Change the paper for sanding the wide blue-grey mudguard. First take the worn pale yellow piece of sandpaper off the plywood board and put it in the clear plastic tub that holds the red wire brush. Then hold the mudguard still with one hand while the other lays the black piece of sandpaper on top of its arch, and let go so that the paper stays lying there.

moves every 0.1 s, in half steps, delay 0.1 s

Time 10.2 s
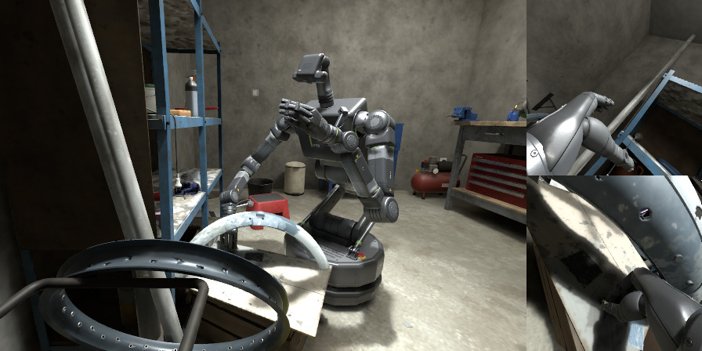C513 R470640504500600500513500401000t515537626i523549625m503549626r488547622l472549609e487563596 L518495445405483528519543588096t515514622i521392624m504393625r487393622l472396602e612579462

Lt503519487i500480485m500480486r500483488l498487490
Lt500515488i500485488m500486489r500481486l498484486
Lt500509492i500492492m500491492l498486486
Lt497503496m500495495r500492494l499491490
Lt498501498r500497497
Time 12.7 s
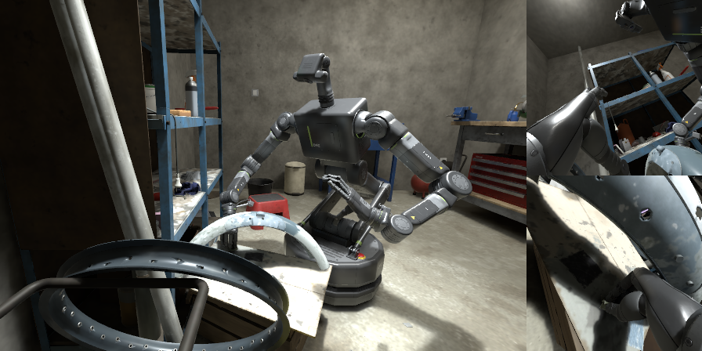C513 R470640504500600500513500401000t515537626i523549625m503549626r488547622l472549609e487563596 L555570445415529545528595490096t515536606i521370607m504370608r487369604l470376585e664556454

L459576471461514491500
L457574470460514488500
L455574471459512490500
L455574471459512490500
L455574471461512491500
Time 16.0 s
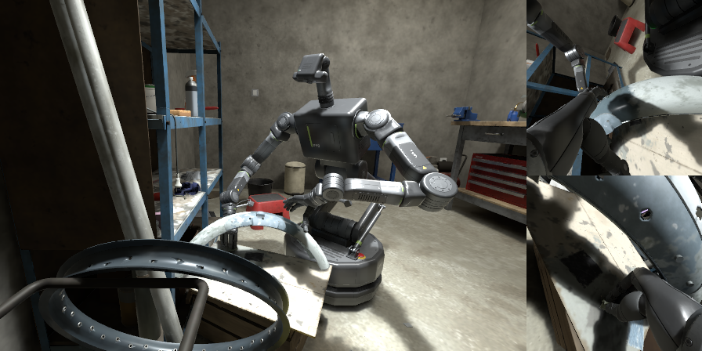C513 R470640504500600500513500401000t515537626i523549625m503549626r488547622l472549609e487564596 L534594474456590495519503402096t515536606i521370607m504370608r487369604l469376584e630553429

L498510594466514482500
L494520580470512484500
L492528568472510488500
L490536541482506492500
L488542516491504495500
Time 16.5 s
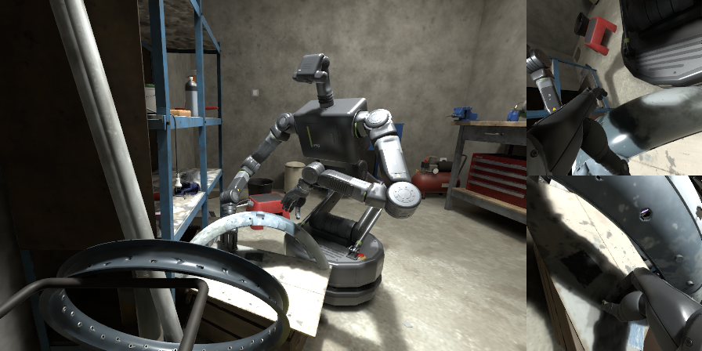C513 R470640504500600500513500401000t515537626i523549625m503549626r488547622l472549609e487564596 L533599491465591477508478403096t515536606i521370607m504370608r487369604l469376584e613561435

L486544496
L485544491t500498503i500503503m500503503r500503503l501503504
L486540489t500496505i500505504m500505504r500505505l502505505
L487536490i500504504m500505504
L492522493t500497503i500504503m500504503r500504503
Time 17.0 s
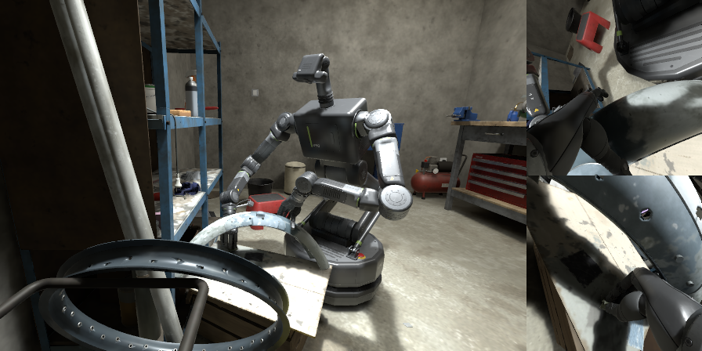C513 R470640504499600500513500401000t515537626i523549625m503549626r488547622l472549609e487564596 L529611490466591476507476403096t515533610i521374610m504374612r487374609l472382591e609564439

Li500499500m501500500
Lt500496502i500502501m500502501
Lt500499500i500502502m500502502r500502502l500503503
Lt500494504i500508506m500508506r500507506l500508507
Lt500491506i500511508m500511508r500512508l500511508
Lt500491506i500512508m500512508r500513508l500505504
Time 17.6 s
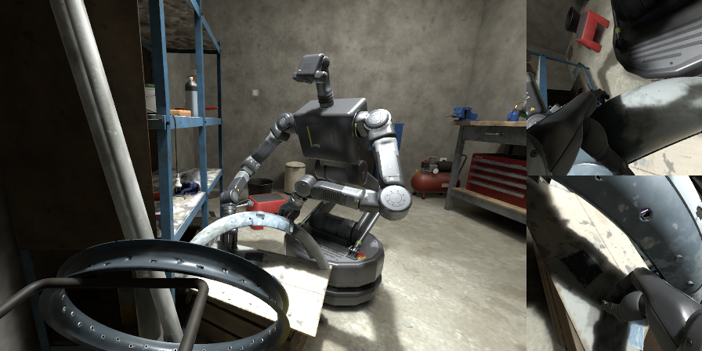C513 R470640504499600500513500401000t515537626i523549625m503549626r488547622l472549609e487564596 L528612489466591476507477403096t515527614i521380616m504381617r487380614l472389597e610565439

Lt500493504i500511507r500506503l500504502
Lt500504498i500504502m500501500r500499500l500501501
Lt500500499i500504501m500502499r500501500
Lt500490503i500509502m500504500r500502501
Lt501481506i500513503m500507501r500504501l500503502
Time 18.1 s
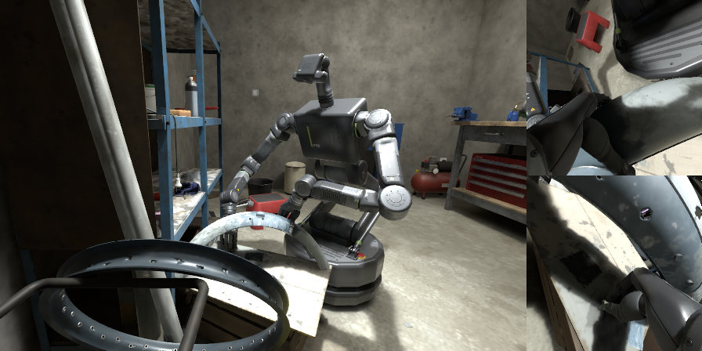C513 R470640504500600500513500401000t515537626i523549625m503549626r488547622l472549609e487564596 L528612490466591476507477403096t515522618i521389621m504389622r487388619l472393601e610565439

hold
Lt500481505i499517506m500511504r500503501
Lt500480505r500502501
hold
Lm500510502r500503501
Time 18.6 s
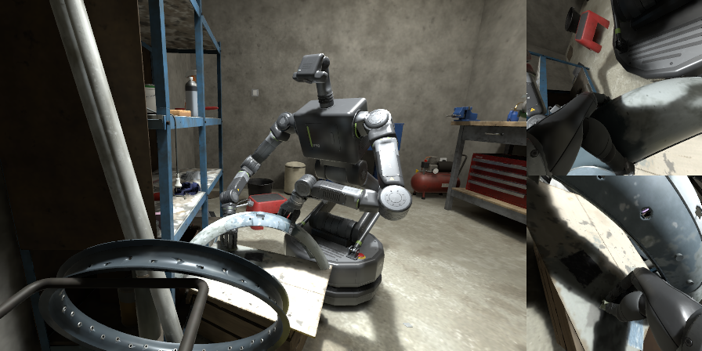C513 R470640504500600500513500401000t515537626i523549625m503549626r488547622l472549609e487564596 L529612490466591476506477403096t515518620i521390622m504390624r487389619l472395602e609564439

R501496498 L500502496
R501494498503500499500 L499502490503498499500
R502490497508500498500 L498498485507498500500t499482504
R501486494513500498500 L497496477511498497500
R501480491514500499500 L497492473514498499500
R501472491519500500500 L498486471519498500500t499484503
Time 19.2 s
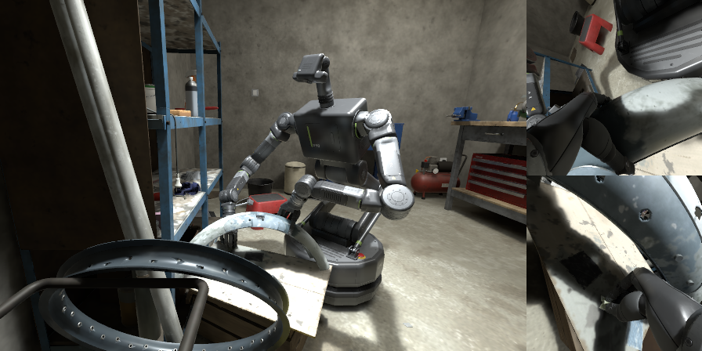C513 R470638504501600507513507401000t515537626i523549625m503549626r488547622l472549609e485563594 L528611487468593481506483402096t515518620i521390622m504390624r487390619l472395602e611563437

R501464491521500501500 L501482468521498501500
R501462487522500502500 L502478466522498502500i499517505m500509501e522478478
R501464487522500502500 L501478468523498504500t498485503
R502464485520498502500 L501478468523498504500t498486503
R503470488520498502500 L503478472521498503500
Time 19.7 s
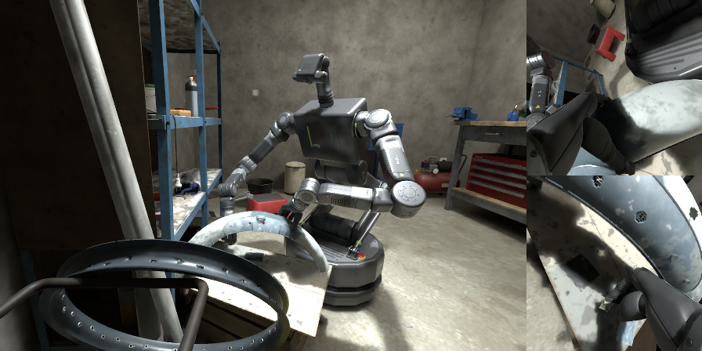C513 R470630501500597525513525404000t515537625i523549625m503549626r488547622l472549609e481562586 L528608480467594498507500400096t516518620i522390622m504390624r487389619l472395602e616559433

R505474487518500501500 L504480474518498501500
R503478488513500501500 L502484480513498501500
R501484491509500501500 L502490485509498501500
R500490496 L502492492
R501494498 L502494497502498501500t498487502i498514504r501504501l500501501
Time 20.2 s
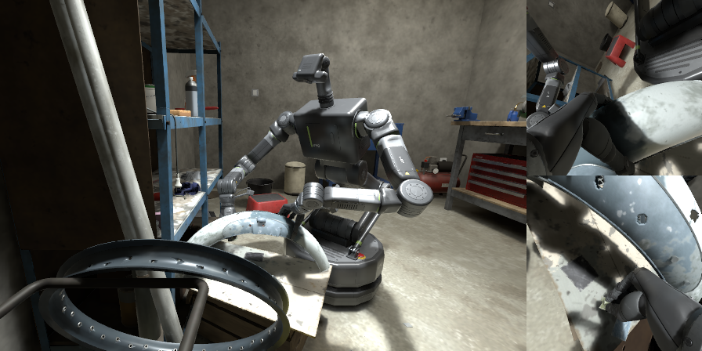C513 R470626499499594535513534407000t515537625i523549625m503549626r488547622l472549609e479561580 L529605475466594508507511401096t516518620i522391623m504390624r488390619l472396602e618558432

R502496501502500501500
hold
hold
R501494498503500499500 L499492497503496499500t497485503i498516504
R499490497 L500488493504496500500
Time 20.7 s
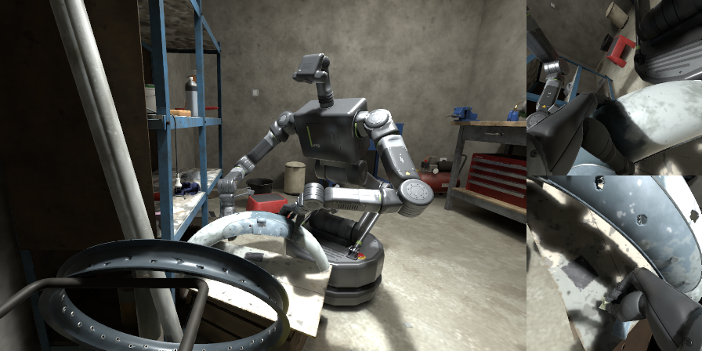C513 R470625499499593536513536408000t515537625i523549625m503549626r488547622l472549609e479561579 L529605475466594509507512401096t515517620i522391623m504390624r488390619l472396602e619558432

R501488494505500499500 L501486487505498499500
R505490491 L505488484504500500500t498484503i498516504
R510492487503502499500 L506490482503502499500t499484503
R511494486500504500500 L508494479t499484503i499517505m500512502r499503501l500499500
R514496485500504500500 L512498477498502499500t499484503r499503501
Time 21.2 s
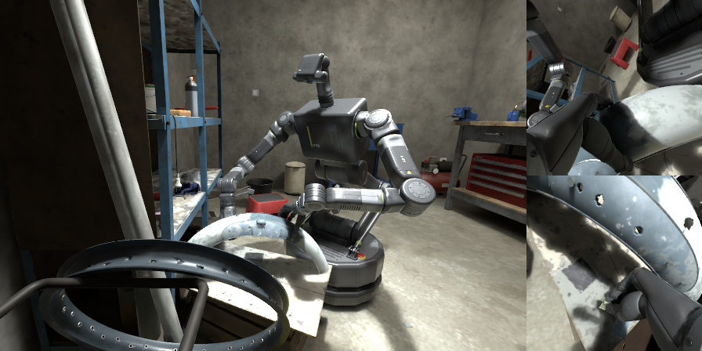C513 R472624497500592539512538408000t515537625i523549625m503549626r488547622l472549609e479562576 L529603471466593512507515401095t514509622i520400626m504398625r488393620l472396603e620556431

R514496485500504500500 L514504476500504500500m500507501r499506502l500501500
R515500486500504500500 L513506475498504499500t501497501i501507501m500504500l500501501
R513500487500504500500 L511508474498504499500t502504500i501503501m500503501r500503501l500501501
R510498487 L511510478t502505499i501501500l499501501
R507496492 L510510483497502498500m500501500l499500500
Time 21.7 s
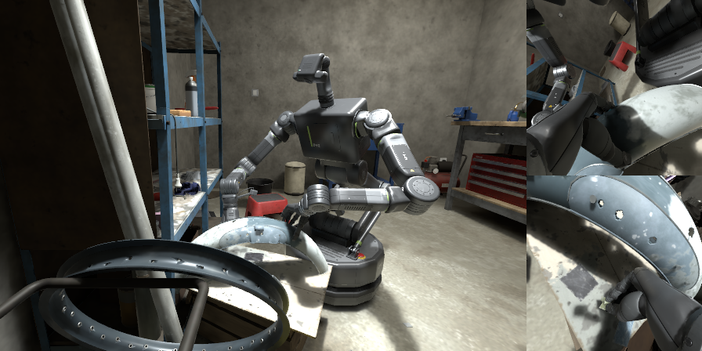C513 R475624493501592539509538408000t515537625i523549625m503549626r488547622l472549609e480563573 L531602466466593514503517401093t515508623i520401626m504400626r487399622l472399604e621555430

R505496496 L505512491497502498500t500506499i501492497m500493499r500494499l500495497
Lt500501501i501489496m500491499l500495497
Li502487495m500494499r500495499
Li501494498
Li500497499
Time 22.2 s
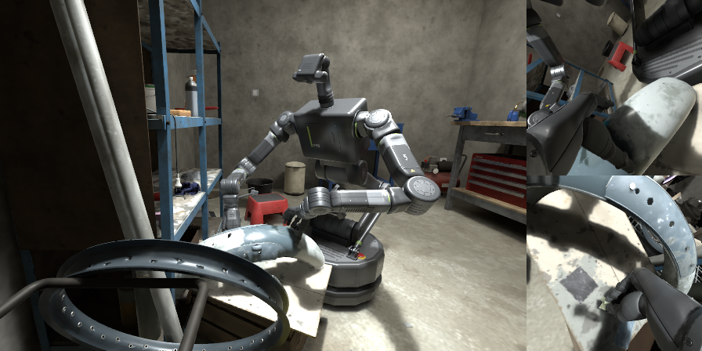C513 R475624493501592539509538408000t515537625i523549625m503549626r488547622l472549609e480563572 L532604465466593514503515401096t515514623i521394624m504393624r487392621l472395602e621555430

R500498500500502500500
hold
hold
hold
hold
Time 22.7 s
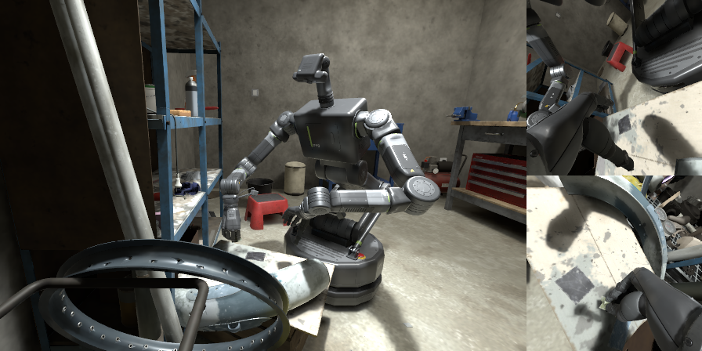C513 R475624493502592539508538408000t515537625i523549625m503549626r488547622l472549609e480563572 L532604465467593513503515401096t515513623i521394624m504393624r487392621l472395602e621555430

R495496509500498500500 L496496514
R489496514499496502500 L494496522500498500500
R494496510 L496496514500500500500
R504498498500500500500 L504498493
R511498490500502500500 L506498485500502500500
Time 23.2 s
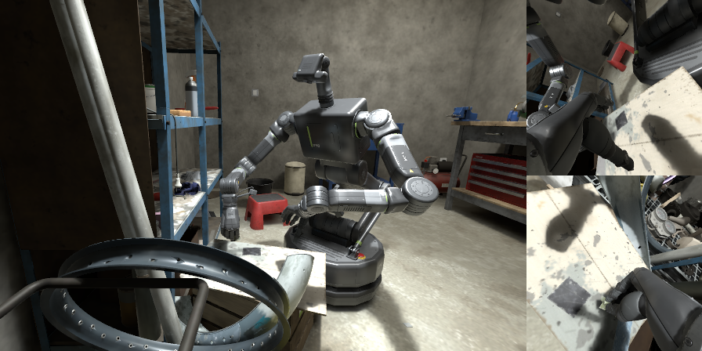C513 R474624494501592538510538408000t515537625i523549625m503549626r488547622l472549609e480563574 L531604467467593513503515401096t515513623i521394624m504393624r487392621l472395602e621555430

R508498491 L506498485500502500500
R505498496500502500500
L502498497
hold
hold
R489492531490500501500 L501494494498498499500t500495502i500506502m500505501r500505501l500503502
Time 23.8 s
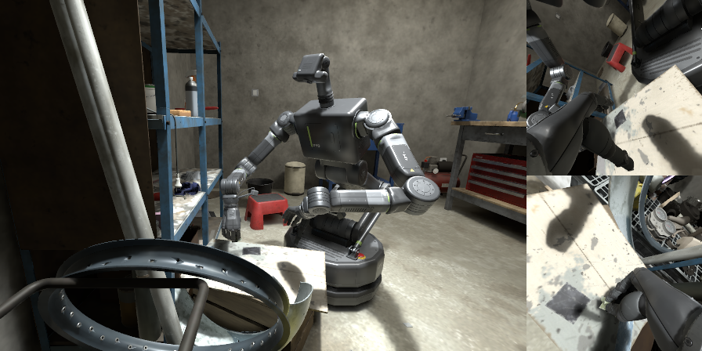C513 R475624493501592538508538408000t515537625i523549625m503549626r488547622l472549609e481563572 L532604465467593514502515401096t515513623i521394624m504393624r487392621l472395602e621555430

R475488562479500499500 L504490486498494499500t500489502i500511502m500510501r500511501l500507504
R465482593470498496500 L504484474498488499500t500489501i500512501m500511501r500512500l500508504
R470480601464494495500 L505482468499484497500t500488500i500507499m500512500r500511500l500507503
R482478596463488492500 L506476455499478497500i500504498m500512500r500512500l500507503
R497478587466482491500 L509470442499474497500i500506499m500512500r500512500l500502501
